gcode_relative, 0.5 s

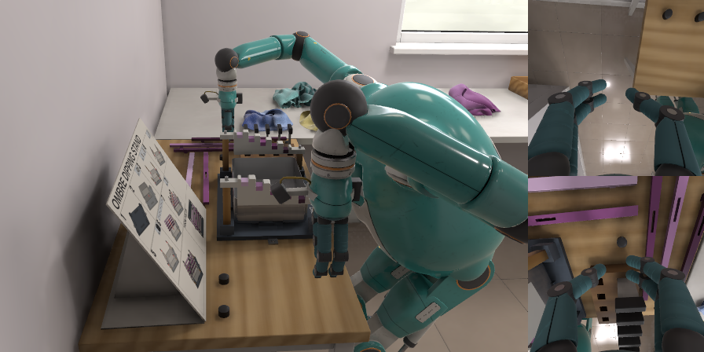R 472 -344 97, -1 -1 -100, 1 -100 1, 28, tips 0 -23 146, 12 22 146, -12 22 146. L 334 512 226, 0 1 -100, 2 -100 0, 26, tips 0 22 145, 12 -21 147, -12 -21 146. Base. Camera 475 1084 648, -8 -89 -44, -100 7 3

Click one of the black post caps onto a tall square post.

T1 G91 G1 X15.1 Y-13.0 Z-39.8 A0.8 B-0.1 C0.0 S27.8
T2 G91 G1 X0.0 Y0.0 Z0.0 A0.0 B0.0 C0.0 S26.6
